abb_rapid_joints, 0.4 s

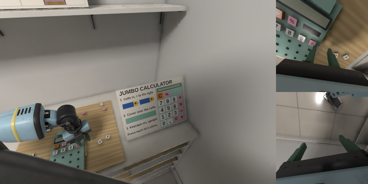R joints -3 28 -50 53 -163 22 -102, 40 -338 445, 1 0 -100, 62 79 0, 110. L joints 55 73 -73 119 -111 73 95, 321 354 856, -3 -5 -100, 74 -67 1, 36. Torso joints 504. Base. Head 12 41. Camera 113 18 1438, 74 16 -66, 21 -98 0
T_ROB_R: MoveAbsJ [-3.0,28.4,-50.1,52.6,-163.4,22.4,-101.7], vmax, fine, tool0;
T_ROB_R: g_MoveTo 110.0;
T_ROB_L: MoveAbsJ [55.4,72.5,-72.7,118.9,-111.5,72.9,95.1], vmax, fine, tool0;
T_ROB_L: g_MoveTo 36.1;
Set_torso [504.2];
Set_base [0.0,0.0,0.0];
Set_head [12.0,41.0];

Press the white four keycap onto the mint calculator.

T_ROB_R: MoveAbsJ [-3.0,28.4,-50.2,52.5,-163.4,22.4,-101.7], vmax, fine, tool0;
T_ROB_L: MoveAbsJ [56.3,58.2,-69.2,115.1,-117.2,82.3,136.8], vmax, fine, tool0;
Set_base [0.0,0.1,0.0];
